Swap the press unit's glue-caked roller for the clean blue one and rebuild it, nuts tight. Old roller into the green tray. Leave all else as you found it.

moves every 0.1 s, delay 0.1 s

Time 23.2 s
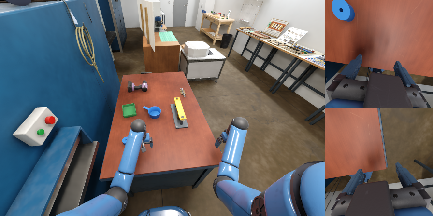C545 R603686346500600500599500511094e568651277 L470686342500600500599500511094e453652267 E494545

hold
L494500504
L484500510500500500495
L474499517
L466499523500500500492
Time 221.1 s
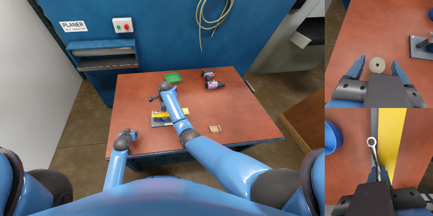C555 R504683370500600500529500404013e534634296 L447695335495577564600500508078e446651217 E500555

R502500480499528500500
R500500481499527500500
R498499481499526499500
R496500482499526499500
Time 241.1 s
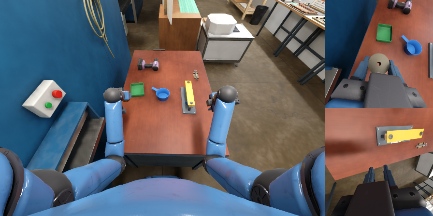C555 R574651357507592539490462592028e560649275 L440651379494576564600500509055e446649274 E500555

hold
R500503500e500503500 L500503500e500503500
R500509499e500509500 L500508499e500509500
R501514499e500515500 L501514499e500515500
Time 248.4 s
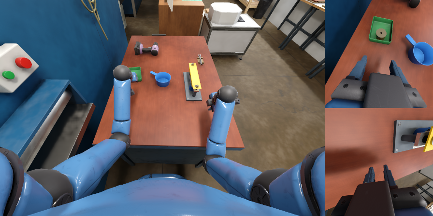C555 R574651357507592539490462592028e560649275 L450635397491577564599500515067e451638296 E500555

hold
hold
hold
hold
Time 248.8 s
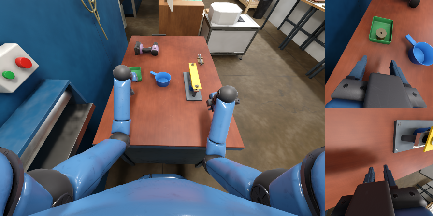C555 R574651357507592539490462592028e560649275 L450635398490577564599500515067e451638296 E500555

hold
hold
hold
hold
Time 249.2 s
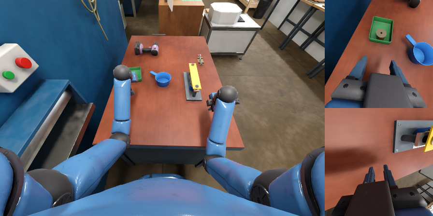C555 R574651357507592539490462592028e560649275 L450635398490577564599500515067e451638296 E500555

done
